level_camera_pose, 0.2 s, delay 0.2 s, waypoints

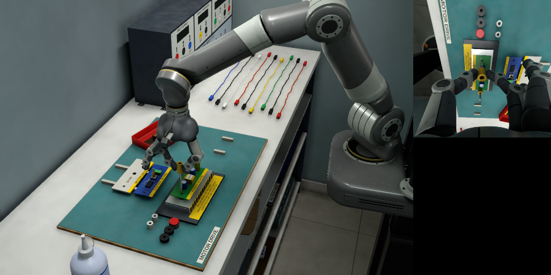R -84 817 1092, 0 100 0, -93 0 36, 13, tips 0 -20 176, 30 95 176, 0 16 178, -30 103 173. Base. Camera 992, -1 55 83, 100 1 0
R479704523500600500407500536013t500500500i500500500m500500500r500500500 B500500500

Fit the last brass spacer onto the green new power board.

R479706523500600500407500537000t500508497m500489496r500506496
